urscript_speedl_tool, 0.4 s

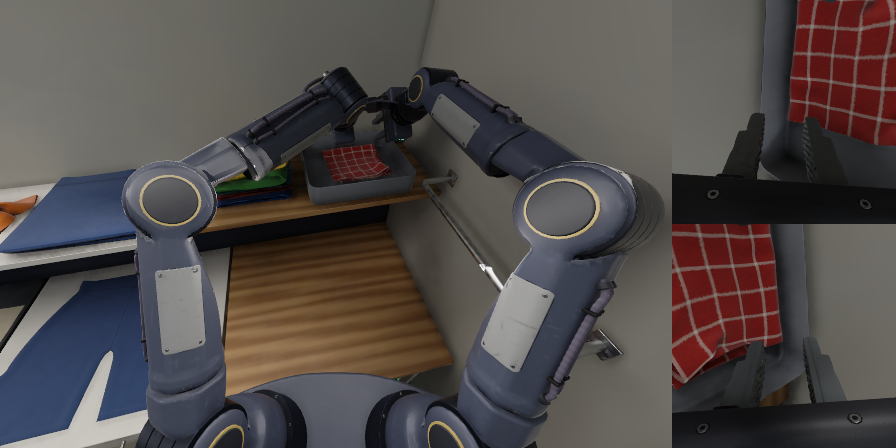R 114 308 638, -29 66 69, -14 -74 66, 30. L 12 307 618, 0 66 75, 14 74 -65, 30. Base. Head 0 47. Camera 1607, 0 73 68, 100 0 0

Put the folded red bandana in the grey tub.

speedl(in_tool([0.001, -0.003, -0.006, -0.01, 0.00, 0.00]), a=5) # right
rq_move(186) # right
speedl(in_tool([0.003, 0.005, -0.007, 0.00, 0.00, 0.00]), a=5) # left
rq_move(186) # left
set_base([0.000, 0.000, 0.000])
set_head([0.00, 0.00])
